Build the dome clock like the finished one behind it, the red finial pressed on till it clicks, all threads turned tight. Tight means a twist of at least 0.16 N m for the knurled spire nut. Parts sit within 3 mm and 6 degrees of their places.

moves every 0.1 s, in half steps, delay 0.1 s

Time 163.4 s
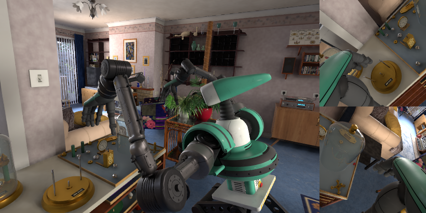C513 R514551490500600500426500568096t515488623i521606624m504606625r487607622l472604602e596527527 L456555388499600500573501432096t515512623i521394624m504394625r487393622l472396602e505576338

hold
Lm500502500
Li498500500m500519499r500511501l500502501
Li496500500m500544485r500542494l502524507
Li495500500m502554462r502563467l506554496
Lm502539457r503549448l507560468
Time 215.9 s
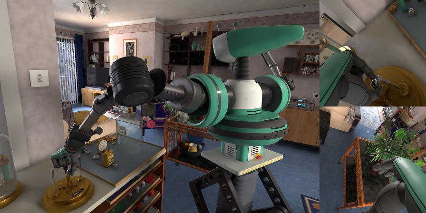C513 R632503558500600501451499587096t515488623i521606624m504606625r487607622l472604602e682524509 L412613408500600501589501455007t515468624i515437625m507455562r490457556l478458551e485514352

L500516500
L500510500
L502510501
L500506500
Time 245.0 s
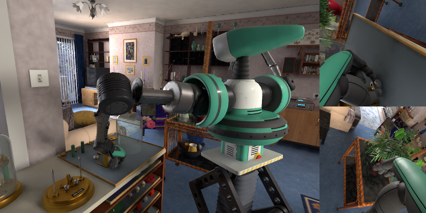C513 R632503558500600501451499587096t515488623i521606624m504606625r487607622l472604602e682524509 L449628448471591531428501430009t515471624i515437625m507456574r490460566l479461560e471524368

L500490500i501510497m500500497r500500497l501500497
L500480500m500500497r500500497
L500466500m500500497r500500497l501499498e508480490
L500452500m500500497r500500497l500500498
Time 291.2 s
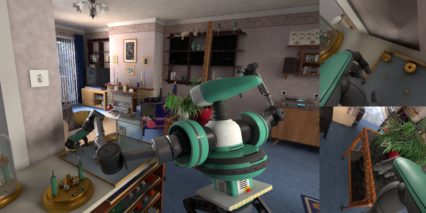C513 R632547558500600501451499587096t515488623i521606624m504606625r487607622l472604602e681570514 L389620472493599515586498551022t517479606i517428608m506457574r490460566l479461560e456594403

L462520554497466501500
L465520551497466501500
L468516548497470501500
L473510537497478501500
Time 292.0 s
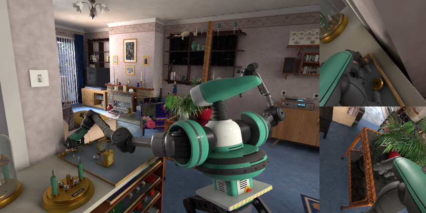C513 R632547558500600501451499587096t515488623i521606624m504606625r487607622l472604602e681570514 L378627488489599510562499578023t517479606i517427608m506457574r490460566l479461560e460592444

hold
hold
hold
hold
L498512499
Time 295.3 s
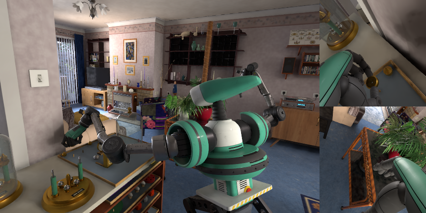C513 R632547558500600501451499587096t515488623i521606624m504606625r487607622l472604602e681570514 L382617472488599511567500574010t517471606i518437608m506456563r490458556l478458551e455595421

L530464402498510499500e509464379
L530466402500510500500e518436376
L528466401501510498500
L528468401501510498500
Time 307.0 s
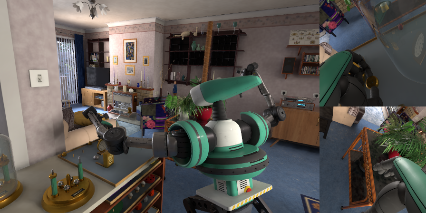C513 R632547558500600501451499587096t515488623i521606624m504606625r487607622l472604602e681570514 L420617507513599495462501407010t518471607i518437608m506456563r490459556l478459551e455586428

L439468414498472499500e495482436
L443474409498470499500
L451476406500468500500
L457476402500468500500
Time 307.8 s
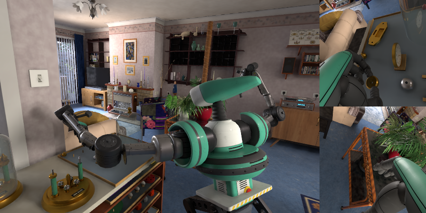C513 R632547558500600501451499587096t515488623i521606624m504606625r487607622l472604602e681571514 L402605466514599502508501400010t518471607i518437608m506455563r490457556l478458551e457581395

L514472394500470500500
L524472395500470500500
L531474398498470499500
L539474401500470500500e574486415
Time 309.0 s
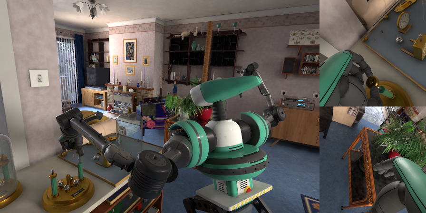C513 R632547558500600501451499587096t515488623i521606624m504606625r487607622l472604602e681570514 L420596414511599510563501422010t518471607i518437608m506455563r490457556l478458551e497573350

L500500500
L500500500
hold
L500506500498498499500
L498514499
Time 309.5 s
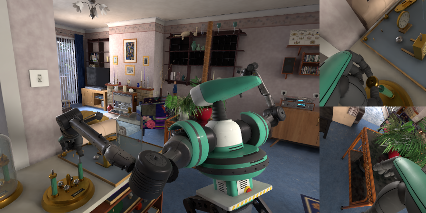C513 R632547558500600501451499587096t515488623i521606624m504606625r487607622l472604602e681570514 L420596413512599510563500422010t518471607i518437608m506455563r490457556l478458551e498573349

L499514497497500501500
L500512500
L502510501
L500510500
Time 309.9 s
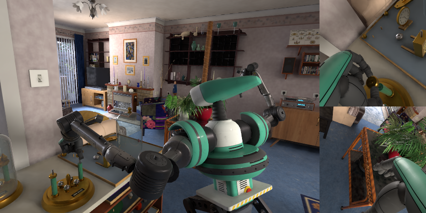C513 R632547558500600501451499587096t515488623i521606624m504606625r487607622l472604602e681570514 L420599413511599508563499422010t518471607i518437608m506455563r490457556l478458551e498573349

hold
hold
Lt499496497
hold
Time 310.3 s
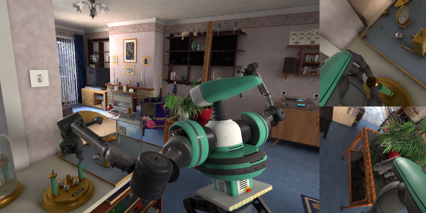C513 R632547558500600501451499587096t515488623i521606624m504606625r487607622l472604602e681570514 L420601413511599508563499422010t518471606i518437608m506455563r490457556l478458551e498573349

L500502500
L500514500
L500526500
L500528500
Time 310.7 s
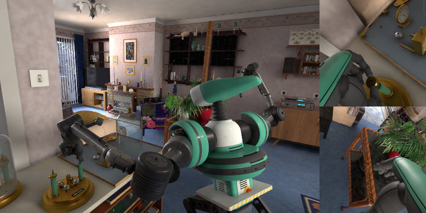C513 R632547558500600501451499587096t515488623i521606624m504606625r487607622l472604602e681570514 L420603413511599508563499422010t517470606i518437608m506455563r490457556l478458551e499573349

L500522500t499497498i501506498
L500514500t500499499i501502499
Lt500501500i500499500
Lt500502500
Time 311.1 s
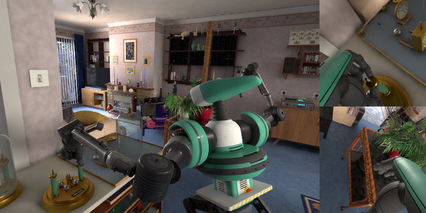C513 R632547558500600501451499587096t515488623i521606624m504606625r487607622l472604602e681570514 L420607413511599508563499422011t517471606i518436608m506455563r490457556l478458551e499574348

L500500500t500502500i500499500
Lt500502500i500498500
Lt499506500i499494499m500501502r500501501l500501501
Li499494499m500501505r500501502
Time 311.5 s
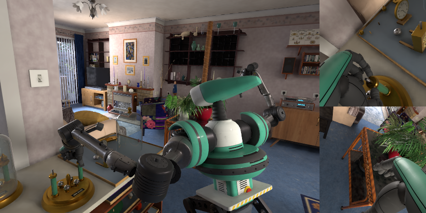C513 R632547558500600501451499587096t515488623i521606624m504606625r487607622l472604602e681570514 L420607413511599508563499422015t517474606i518434608m506455563r490457556l478458551e499574348

Lt500503500m500500506r500502506l500501504
Lm500500506r500501504l501503505
L500486500m500500505l501501506
L500468500m500501504r500502503
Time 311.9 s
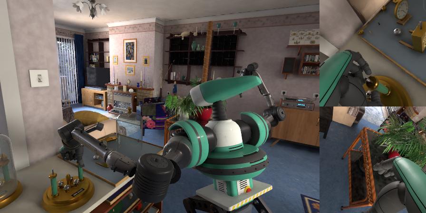C513 R632547558500600501451499587096t515488623i521606624m504606625r487607622l472604602e681570514 L420607413511599508563499422021t517478606i517428607m506456570r490459561l478461555e499574348

L500452500m500501503r500502503l500499503
L500444500r500501503
L500458500l501500501
Lr500499502
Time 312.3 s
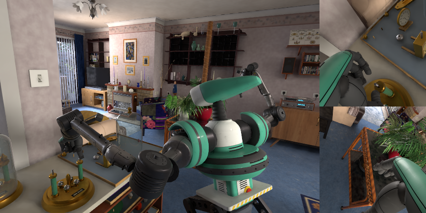C513 R632547558500600501451499587096t515488623i521606624m504606625r487607622l472604602e681570514 L420596413511599508563499422021t517478606i517428607m506457574r490461564l478460559e498572349

hold
Ll500501500
hold
Lt500501503i500498505m500500503
Lt501508511i500489513m499497518
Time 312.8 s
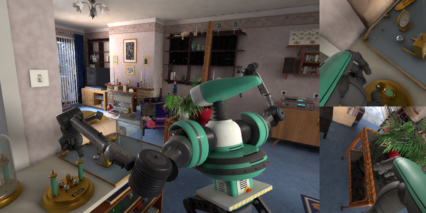C513 R632547558500600501451499587096t515488623i521606624m504606625r487607622l472604602e681570514 L420596413511599508563499422021t517478607i517428608m506457574r490460566l478461559e497572350

Lt501520517i501476517m498478541
Lt501529513i504473511m499455544
Lt500525505i506483503m501447530
Lt497514499i506491499m502459509
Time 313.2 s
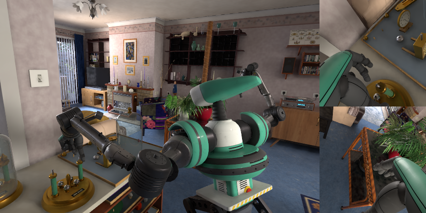C513 R632547558500600501451499587096t515488623i521606624m504606625r487607622l472604602e681570514 L420596413511599508563499422076t518503625i519400625m505425622r490460566l478461559e497572350

Lm501479500
hold
L502498501t499498501i500502501m500502500
L505482515t500492501i500508501m500509500
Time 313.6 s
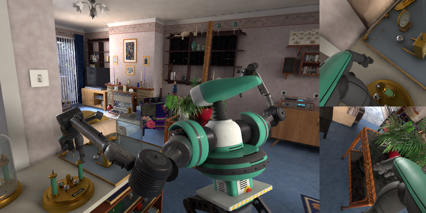C513 R632547558500600501451499587096t515488623i521606624m504606625r487607622l472604602e681570514 L420596413511599508563499422096t515512623i524395625m506395625r490460566l478461559e497572350

L509460531500502500500t500488501i500512500m500513500
L515450555499506502500t500487501i500511500m500512500
L520450576499506502500i500510499m500512500
L522454586499506502500i500512500m500512500
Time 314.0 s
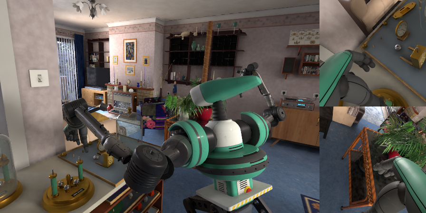C513 R632547558500600501451499587096t515488623i521606624m504606625r487607622l472604602e681570514 L423587422511599508561499421074t515498627i523409625m506409625r490460566l478461559e494570351

L525456589499508502500t500497498i500512500m500512500
L527460590499508502500t500492499i500513500m500512500
L529462591499508502500t500490500i500505500m500505500e445500543
L532462590499508504500t500489500i500504500m500504500e439506551
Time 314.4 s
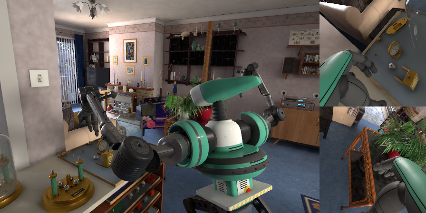C513 R632547558500600501451499587096t515488623i521606624m504606625r487607622l472604602e681570514 L428578442510599506556499417051t515491624i523425625m506425625r490460566l478461559e484567358

L532460590499508504500t500499500i500501500m500501500
L532462588499508502500t500497500i500505500m500504500r500500499l501500499
L536464585499510502500t500497500i500501500m500501500r500500501l501500500
L535466580499510502500t500495500r500500501
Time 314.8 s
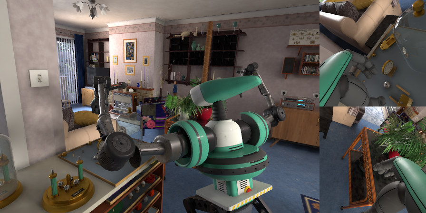C513 R632547558500600501451499587096t515488623i521606624m504606625r487607622l472604602e681570514 L435570461508600504551499414042t515485625i523428625m506428625r490460565l479461559e470569372

L534468578499510502500t500498500i501500500m501500500e431566645
L538468579499512504500t500494499i500503499m500502499r500500499l500500499e459528632
L545460582500516506500t500498500i500499500m500499500r500499500l500499500e477492613
L549462584500518506500i500499500e490472586
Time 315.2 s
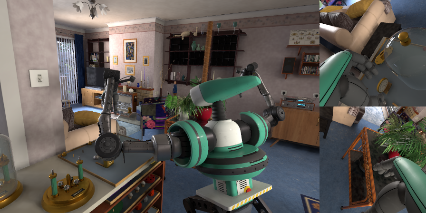C513 R631547558500600501451499587096t515488623i521606624m504606625r487607622l472604602e681570514 L442562478506600502543500410035t515479624i524429625m506429625r490460566l479461559e455581400

L549468584498518506500l500500501e498466572
L546476580500518504500e502464565
L544488575500516504500r500501500e505476553
L536502561500514504500e505488543
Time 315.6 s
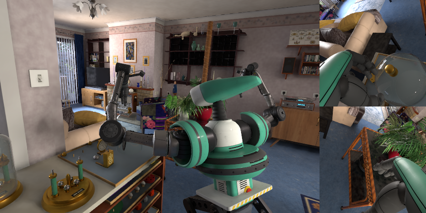C513 R632547558500600501451499587096t515488623i521606624m504606625r487607622l472604602e681570514 L453556496502600501531500405037t515480625i524428625m506427625r490459566l479461560e454574418

L525518540501510503500
L514520520502506501500
L504512506
hold
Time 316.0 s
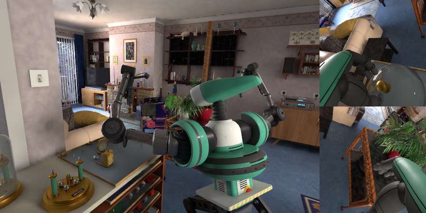C513 R632547558500600501451499587096t515488623i521606624m504606625r487607622l472604602e681570514 L457559504500600500525500403038t515480625i524428625m506427625r490460566l479461560e455573424

hold
hold
L500512500
L497524501
L498528499
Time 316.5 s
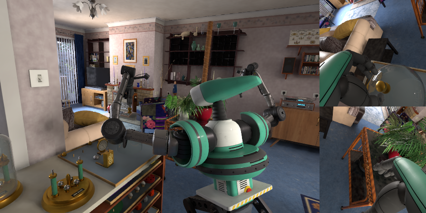C513 R632547558500600501451499587096t515488623i521606624m504606625r487607622l472604602e681570514 L457560504500600501525501403038t515480625i524428625m506427625r490460566l479461560e454574423

L499526497t500496500i500502500m500502500
L501520498t500494500i500504500m500505500
L500512500i500504500
Lt500495500i500504500m500505500
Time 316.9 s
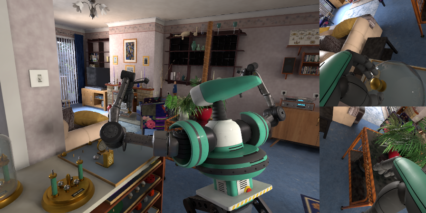C513 R632547558500600501451499587096t515488623i521606624m504606625r487607622l472604602e681570514 L457566504500600501525501403032t515476625i524430625m506429625r490460566l479461560e454577420

Lt500495500i500504500m500505500
Lt500495500i500504500m500505500
Lt500495500i500504500m500505500
Lt500501500i500504500m500505500
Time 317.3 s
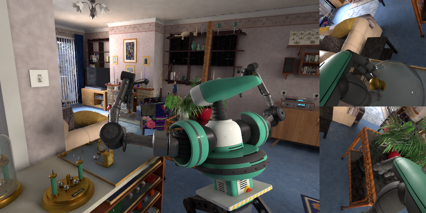C513 R632547558500600501451499587096t515488623i521606624m504606625r487607622l472604602e681570514 L457567504501600501525501403021t515471625i524435625m506436625r490460566l479461560e454577420

Li500504500m500501500
Lt500496499i499500500m500501499
Lt501486497i499502499m500504498r500499498l500500499
Lt502479494i499506498m500508497r500500497l501500497
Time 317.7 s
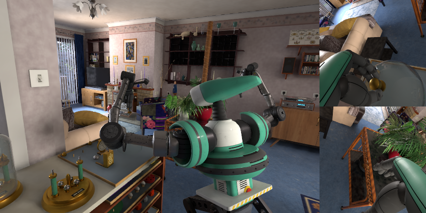C513 R632547558500600501451499587096t515488623i521606624m504606625r487607622l472604602e681570514 L457567504501600501525501403019t515471625i524437625m506438625r490460566l479461560e454577420

L500500500t501482494r500500497
Li499508498r500500497l501499497
Lm499509497r500500497
L500498500i499507498r500500497l500500498
L500492500m499508497r500500497l500500498
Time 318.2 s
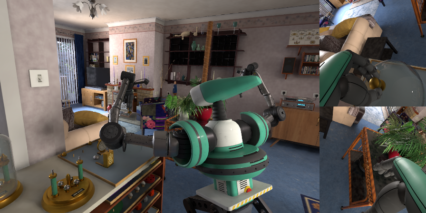C513 R632547558500600501451499587096t515488623i521606624m504606625r487607622l472604602e681570514 L457567504501600501525501403016t515469624i524438625m506438625r490460562l479460556e454577420

L500484500
L500472500t502482494r500499497l500499498
L503466499t502480493i498508497m500509496l500499498
L503474499t502478492i498510496m500511495l500499498
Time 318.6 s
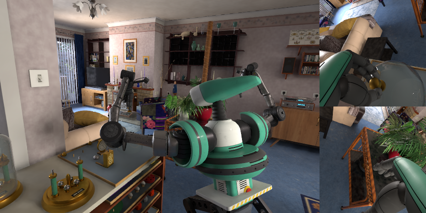C513 R631547558500600501451499587096t515488623i521606624m504606625r487607622l472604602e681570514 L457564504501600501525501403016t515468624i524438625m506438626r490460559l479460554e454576422

L501486498t502477492r499499499
Ll500499499
Lr500499499
hold
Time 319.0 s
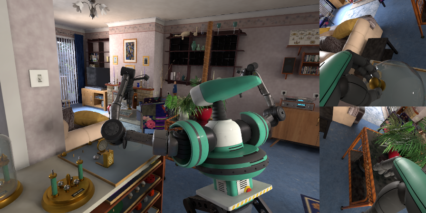C513 R632547558500600501451499587096t515488623i521606624m504606625r487607622l472604602e681570514 L457561504501600501525501403015t515468624i524438625m506438625r490459557l478459552e454575423

hold
L503496499r500499499
hold
hold
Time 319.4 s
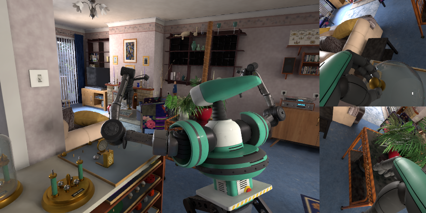C513 R632547558500600501451499587096t515488623i521606624m504606625r487607622l472604602e681570514 L457561504501600501525501403015t515468624i524438625m506438625r490458556l478458551e454575423

L506492496500496500500
L511488494500492500500
L519490490500488500500
L524496488500486500500
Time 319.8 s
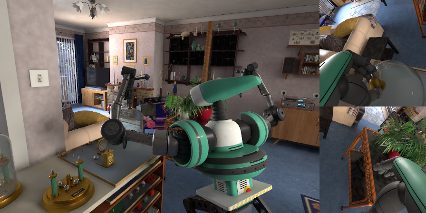C513 R632547558500600501451499587096t515488623i521606624m504606625r487607622l472604602e681570514 L458560504501600501528501404015t515468624i524438625m506438625r490457556l478458551e454574423

L529502486500484500500
L531504482500480500500
L532504478500478500500e499490480
L533504476500478500500e499484474
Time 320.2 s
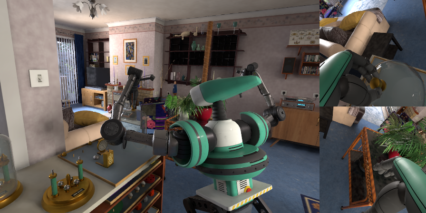C513 R632547558500600501451499587096t515488623i521606624m504606625r487607622l472604602e681570514 L464561501500600501540501408015t515468624i524437625m506438625r490457556l478458551e454574422

L528502477500480500500e500488483
L523502479500482500500e500488483
L517500483500486500500t501478492e501486486
L516500487500488500500e500492489
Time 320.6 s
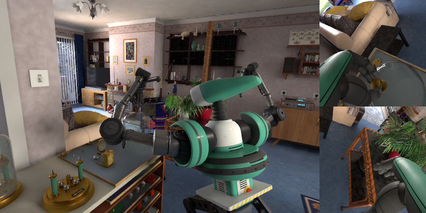C513 R632547558500600501451499587096t515488623i521606624m504606625r487607622l472604602e681570514 L470563496500600502553501415015t515468624i524437625m506438625r490457556l478458551e454571417

L513498488500490500500e501488492
L511498489498492499500e499492491
hold
hold
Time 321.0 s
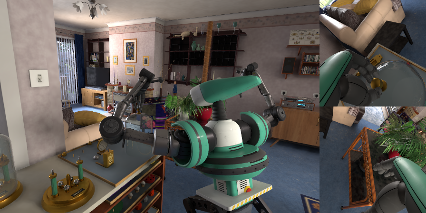C513 R632547558500600501451499587096t515488623i521606624m504606625r487607622l472604602e681570514 L472564493500600501560501420015t515468624i524437625m506438625r490457556l478458551e455569415

hold
hold
L501500498
L501508498t501484495i498508498m500509496
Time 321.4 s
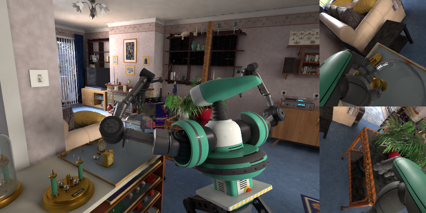C513 R632547558500600501451499587096t515488623i521606624m504606625r487607622l472604602e681570514 L473564493500600501560501420015t515468624i524437625m506438625r490457556l478458551e455569415

L501508498t500494499i499503500m500503499
Lt500501500i500499500m500499500
L500502500t500501500m500498500
Lt500501500i500498500m500498500
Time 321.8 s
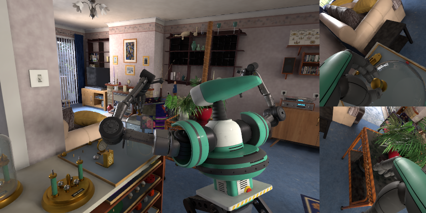C513 R632547558500600501451499587096t515488623i521606624m504606625r487607622l472604602e681570514 L473565493500600501560501420017t515470625i524437626m506438626r490457556l478458551e455569414

Lt500501500i500497500m500497500
Lt500505499i500494500m500494500r500501502l500501501
Lt499509499i500491500m500491500r500503503l500500503
Lt499509499i500494500r500502505l501502505
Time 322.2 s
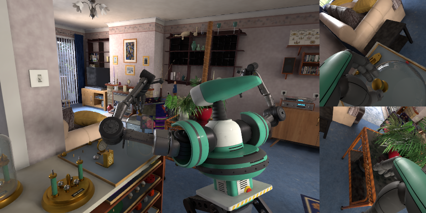C513 R632547558500600501451499587096t515488623i521606624m504606625r487607622l472604602e681570514 L473565493500600501560501420026t516474625i524433625m506434625r490458556l478458551e455569414

Lt499505500l500501503
L500494500t500501500r500500503l501502504
L500478500t500498500r500499504
L493466502t500502500i500496500m500496500l501501503e502484511
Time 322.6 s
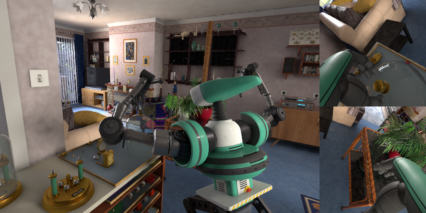C513 R632547558500600501451499587096t515488623i521606624m504606625r487607622l472604602e681570514 L473565493500600501560501420040t515482624i524427625m506427626r490460561l478460556e455569414

Re501498496 L469464507t500508500i500490500m500490500r500500502e502482505
L442476512500498500500t500513500i500486500m500487500r500500502l500500501
L420504518500496500500
L409528525r500500501
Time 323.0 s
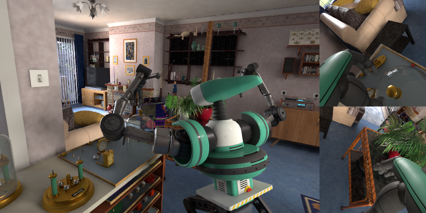C513 R632547558500600501451499587096t515488623i521606624m504606625r487607622l472604602e682570513 L466558495500600501560500420056t515488624i524417625m506417626r490459565l479461559e455566416

L407542528502498501500
L412548534502496501500
L419554542
L428560547499496502500
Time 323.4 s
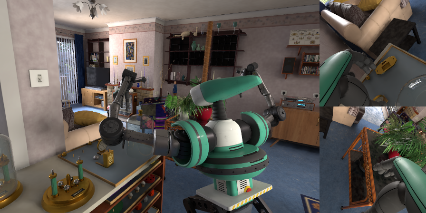C513 R632547558500600501451499587096t515488623i521606624m504606625r487607622l472604602e682570514 L446566501501600501562500422067t515494624i524412625m506413626r490459566l479461559e454571415

L434564554
L441568558502496501500e499514523
L448572561502496501500
L454574562501496503500
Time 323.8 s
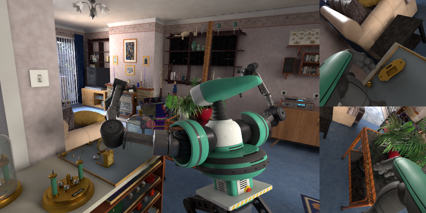C513 R632547558500600501451499587096t515488623i521606624m504606625r487607622l472604602e681570514 L431580512501600500564500423067t515494624i524412625m506413626r490459566l479461559e454574420

L463578563
L469580559502496501500
L473586554502496501500
L477590549502496501500
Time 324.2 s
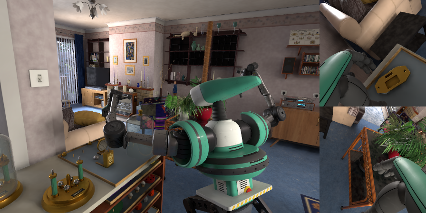C513 R632547558500600501451499587096t515488623i521606624m504606625r487607622l472604602e681570514 L422597525501600500566500425067t515494624i524412625m506413626r490459566l479461559e455579429

L483588538e506524524
L487580527502498501500e504518512
L494562515502498501500e502518505
L498542506
